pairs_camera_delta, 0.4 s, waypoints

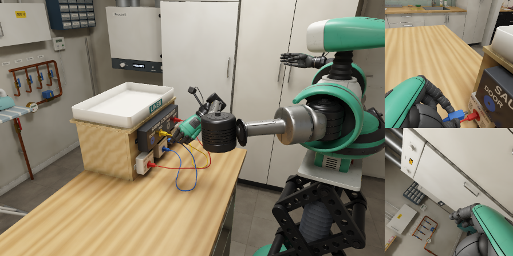R 502 -378 1425, -100 1 0, -1 -41 91, 96, tips 15 -12 123, 21 106 124, 4 106 125, -13 107 122, -28 104 102. L -74 47 1055, -58 59 56, 41 -38 83, 2, tips 18 -35 124, 16 -58 125, 7 -45 62, -10 -43 56, -22 -42 51. Base. Camera 1540, 1 -90 -43

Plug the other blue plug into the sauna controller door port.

R: position x=+0 y=+0 z=+0 rotation rx=-0.2 ry=+0.1 rz=+0.3 | L: position x=-43 y=+4 z=+13 rotation rx=+0.0 ry=-1.1 rz=+0.0 grip=-2 thumb thumb_x=+0 thumb_y=-17 thumb_z=-6 index index_x=+3 index_y=+16 index_z=-6 middle middle_x=+0 middle_y=+0 middle_z=+0 ring ring_x=+0 ring_y=+0 ring_z=+0 little little_x=+1 little_y=+1 little_z=+1 | base forward=+0 left=-1 turn_left=+0.0
